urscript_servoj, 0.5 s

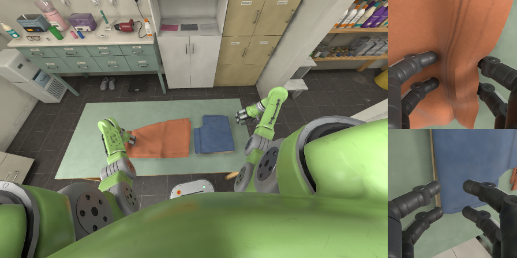R joints 40 0 51 44 77 -139 -62, 452 -390 155, 7 43 -90, 16 89 44, 24, tips 18 -20 146, 18 20 146, -18 20 147, -18 -20 146. L joints 22 10 25 47 150 98 28, 503 364 18, 0 0 -100, 18 98 0, 38, tips 18 29 147, 18 -25 146, -18 -24 146, -18 26 146. Torso joints 844. Base. Head -12 63. Camera 95 -13 871, 44 -9 -89, -20 -98 0
servoj([0.7062, 0.0084, 0.8918, 0.7743, 1.3387, -2.4307, -1.0853]) # right
rq_move(206) # right
set_thumb([0.018, -0.020, 0.146]) # right
set_index([0.018, 0.020, 0.146]) # right
set_middle([-0.018, 0.020, 0.147]) # right
set_ring([-0.018, -0.020, 0.146]) # right
servoj([0.3755, 0.1694, 0.4428, 0.8222, 2.6164, 1.7145, 0.4921]) # left
rq_move(178) # left
set_thumb([0.018, 0.029, 0.147]) # left
set_index([0.018, -0.025, 0.146]) # left
set_middle([-0.018, -0.024, 0.146]) # left
set_ring([-0.018, 0.026, 0.146]) # left
set_torso([0.844])
set_base([0.000, 0.000, 0.0000])
set_head([-0.2018, 1.0980])

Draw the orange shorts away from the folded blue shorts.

rq_move(207) # right
servoj([0.3886, 0.1867, 0.4330, 0.8072, 2.6223, 1.7094, 0.4806]) # left
rq_move(122) # left
set_thumb([0.018, 0.036, 0.146]) # left
set_index([0.018, -0.046, 0.145]) # left
set_middle([-0.018, -0.044, 0.145]) # left
set_ring([-0.018, 0.036, 0.146]) # left
set_base([0.000, 0.000, -0.0002])
